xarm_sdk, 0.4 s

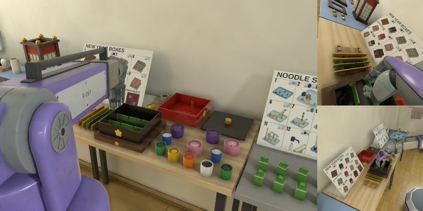R 662 293 117, -3 -1 -100, 76 65 -3, 15, tips 15 33 121, 21 62 123, 5 62 123, -12 62 119, -28 64 108. Base. Camera -119 -336 619, 79 42 -45, 47 -88 0
arm.set_servo_cartesian([661.9, 292.7, 117.1, -178.4, -1.0, 130.5])
arm.set_gripper_position(133)
arm.move_thumb(14.5, 32.7, 121.4)
arm.move_index(20.9, 62.1, 122.7)
arm.move_middle(4.5, 62.4, 123.3)
arm.move_ring(-12.2, 62.1, 119.4)
arm.move_little(-27.5, 64.3, 108.0)
base.move(0.0, 0.0, 0.0)

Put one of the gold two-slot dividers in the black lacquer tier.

arm.set_servo_cartesian([669.5, 343.1, 111.2, -178.9, -0.9, 148.3])
arm.set_gripper_position(135)
arm.move_index(21.1, 62.5, 123.0)
arm.move_middle(4.5, 62.5, 123.3)
arm.move_ring(-12.2, 62.2, 119.4)
